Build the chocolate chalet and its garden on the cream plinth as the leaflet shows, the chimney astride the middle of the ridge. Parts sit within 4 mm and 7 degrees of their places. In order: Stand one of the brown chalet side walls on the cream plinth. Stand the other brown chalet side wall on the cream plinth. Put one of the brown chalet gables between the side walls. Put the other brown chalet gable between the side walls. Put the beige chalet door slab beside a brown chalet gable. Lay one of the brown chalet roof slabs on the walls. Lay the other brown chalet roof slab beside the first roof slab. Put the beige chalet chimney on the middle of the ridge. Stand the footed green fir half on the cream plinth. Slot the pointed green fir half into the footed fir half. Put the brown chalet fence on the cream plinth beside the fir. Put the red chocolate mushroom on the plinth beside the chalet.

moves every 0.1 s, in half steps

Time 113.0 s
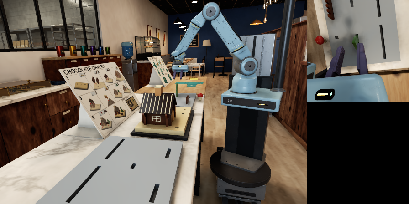C515 R531548551480575436405500530031e588446557

R513558542503500497500
R506556522
R501540507
R500524500
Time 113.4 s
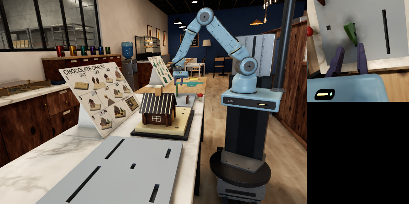C515 R532558556481575437404500530031e580452561

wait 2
R500500500
hold
R499502499
R499506493
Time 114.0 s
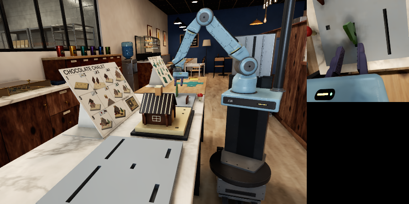C515 R532559556481576437405500530031e580453561

R498512489
R498518483
R500524479
R501524477
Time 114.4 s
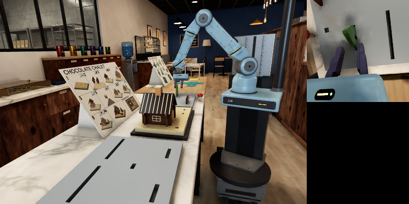C515 R532562552481576437405500530031e577454559

R503518482e494506500
R504510489
R504504496
R503502497
